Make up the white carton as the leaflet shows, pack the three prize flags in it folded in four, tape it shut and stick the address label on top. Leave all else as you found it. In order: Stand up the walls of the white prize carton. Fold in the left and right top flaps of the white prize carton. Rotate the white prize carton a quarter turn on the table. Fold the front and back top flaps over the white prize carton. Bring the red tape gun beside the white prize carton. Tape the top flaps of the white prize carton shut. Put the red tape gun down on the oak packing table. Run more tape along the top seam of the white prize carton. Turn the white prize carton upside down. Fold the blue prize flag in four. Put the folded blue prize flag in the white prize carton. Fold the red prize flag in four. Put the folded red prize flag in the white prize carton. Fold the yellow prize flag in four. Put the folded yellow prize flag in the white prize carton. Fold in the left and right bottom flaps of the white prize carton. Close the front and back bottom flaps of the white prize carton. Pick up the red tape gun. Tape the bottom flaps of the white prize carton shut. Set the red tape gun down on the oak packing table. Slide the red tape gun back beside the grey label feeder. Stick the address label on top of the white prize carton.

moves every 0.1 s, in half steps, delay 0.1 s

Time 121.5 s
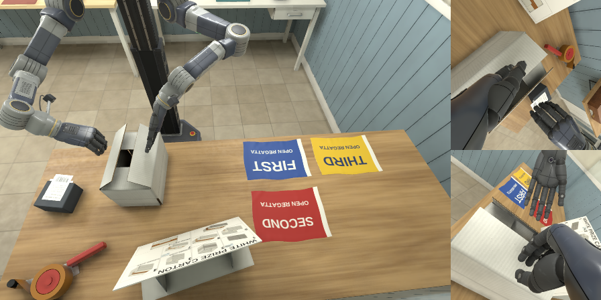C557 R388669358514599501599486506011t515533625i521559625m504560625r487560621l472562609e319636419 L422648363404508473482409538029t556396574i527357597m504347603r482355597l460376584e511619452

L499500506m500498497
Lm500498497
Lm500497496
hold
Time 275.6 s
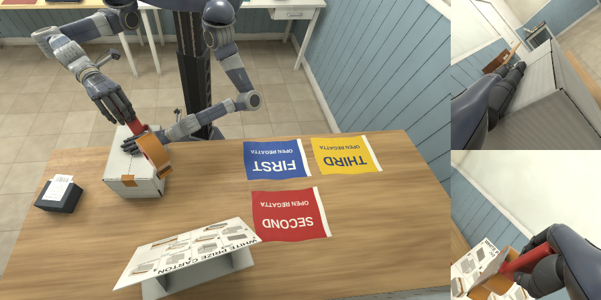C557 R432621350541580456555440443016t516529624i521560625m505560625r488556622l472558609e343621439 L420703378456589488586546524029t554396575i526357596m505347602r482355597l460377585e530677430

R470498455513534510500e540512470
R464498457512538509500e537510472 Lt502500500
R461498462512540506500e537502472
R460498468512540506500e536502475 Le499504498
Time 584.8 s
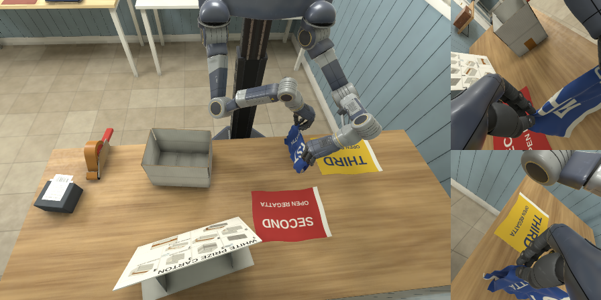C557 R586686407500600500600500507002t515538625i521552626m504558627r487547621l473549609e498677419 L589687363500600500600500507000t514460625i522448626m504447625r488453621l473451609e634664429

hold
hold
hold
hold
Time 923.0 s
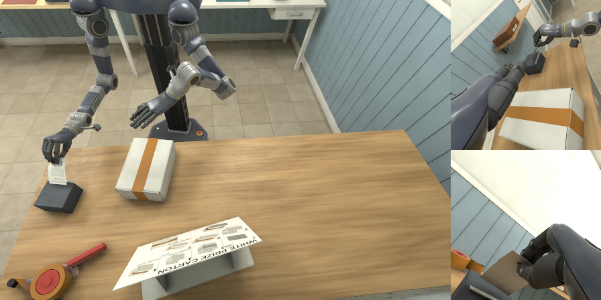C557 R332699358493542410497409458000t515542623i521553625m504552625r488549621l473550609e339707492 L433674395481597488583522552027t555396574i527357597m505350606r482355598l460376584e502682456

R502496503i499493496 L500500500
R511484504500500503500 L504506492500502500500
R524472505501498504500 L508514484500506500500
R532472509501498504500 L507516480500508500500
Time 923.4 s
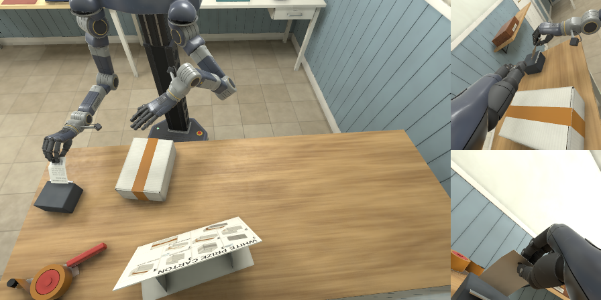C557 R334696358492542410498409458000t515542623i521553624m504552625r488549621l473550609e340708492 L434675394481598488583522551027t555396574i527357597m505350606r482355598l460376584e502682456

R536474511499498506500 L507516480499506498500
R538480511499498506500 L509516478499506498500
R540484512 L509516478502506499500
R541486511 L509514478502506499500
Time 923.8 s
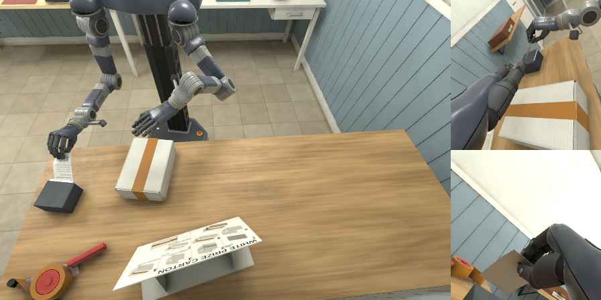C557 R343691360492542410502409458000t515542623i521553624m504552625r488549621l473550609e344708493 L436679388481598490586522546027t555396574i527357597m505350606r482355598l460376584e501682455

R541486511 L509514478499506498500
R540488512t500509497 L507516480499506498500
R538490514 L508516481500506500500
R540490512 L508514481500506500500
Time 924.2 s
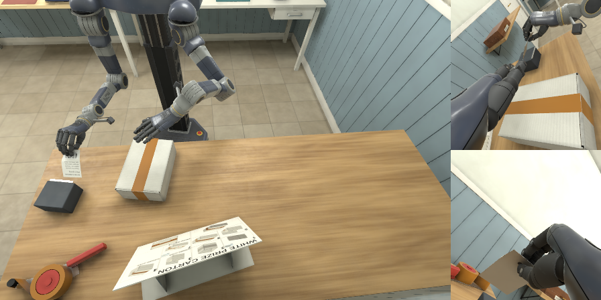C557 R352689362492542410502409458000t515542623i521553624m504552625r488549621l473550609e352709495 L438683383481598491588521542027t555396574i527357597m505350606r482355598l460376584e500681453

R540492512 L505514481499506498500
R541492514 L507514480499506498500
R543492513e532498509 L509516478500506500500
R543492513 L507516480500506500500
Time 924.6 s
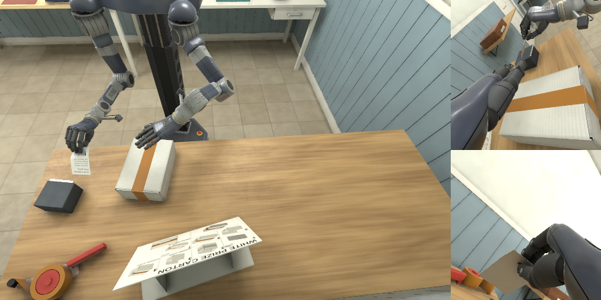C557 R361687365492542409502409458000t515542623i521553624m504552625r488549621l473550609e360708497 L440686378481598492590520538027t555396574i527357597m505350606r482355598l460376584e500680451

R541494514 L507514480499506498500
R544494514 L507514480500506497500
R544494514 L507516480502506499500
R543496513 L506516478500506500500
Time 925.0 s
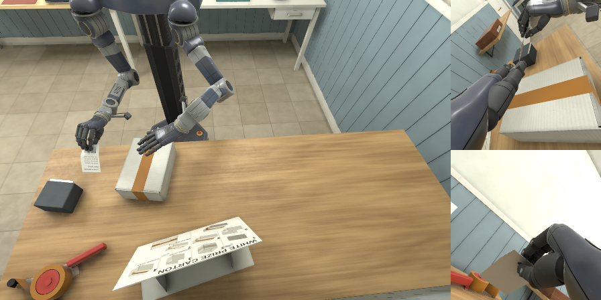C557 R370686367492542409502409458000t515542623i521553624m504552625r488549621l473550609e367708499 L442690373482598494592519533027t555396574i527357597m505350606r482355598l460376584e498678448

R543496513 L507516477499506498500
R543496513 L507516480499506498500
R541498511 L507514480499506498500
R542500508 L507514480499506498500
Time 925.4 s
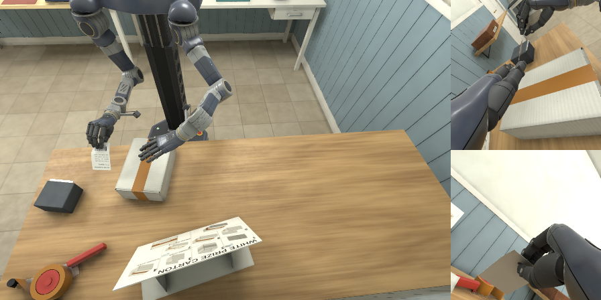C557 R380685369492542409502409458000t515542623i521553624m504552625r488549621l473550609e373706502 L444694368482598495594519529027t555396574i527357597m505350606r482355598l460376584e497676444

R542502508 L507514480500506500500e495480481
R544502509 L507516480502506499500
R543502507 L506516478500506497500
R542502506 L506516478499506498500
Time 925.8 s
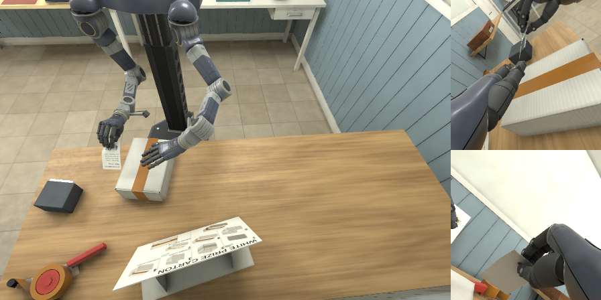C557 R390686371492542410502409458000t515542623i521553624m504552625r488549621l473550609e376705503 L446698362483598496595518524027t555396574i527357597m505350606r482355598l460376584e495672440

R542504506 L507514480499506498500
R541508504 L505510486500504500500
R541512501
R540512500
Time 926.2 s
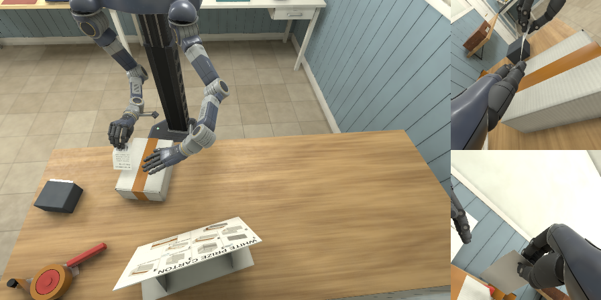C557 R400688371492542410502409458000t515542623i521553624m504552625r488549621l473550609e379704502 L447701358483598497596518520027t555396574i527357597m505350606r482355598l460376584e493669436

R538510501m501495498
R527506502
R510502503
hold
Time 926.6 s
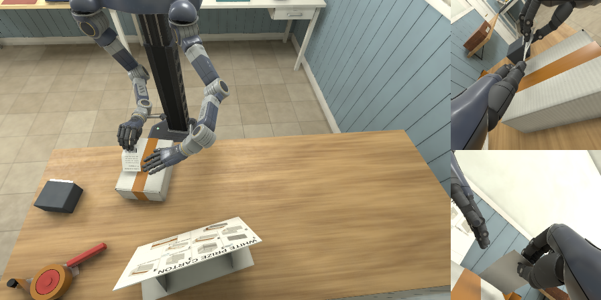C557 R407690371492542410502409458000t515542623i521553624m504552625r488549621l473550609e382702501 L447701358483598497596518520027t555396574i527357597m505350606r482355598l460376584e493669436

hold
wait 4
R498504501501502502500
R498512501501506504500
R500514503501506504500
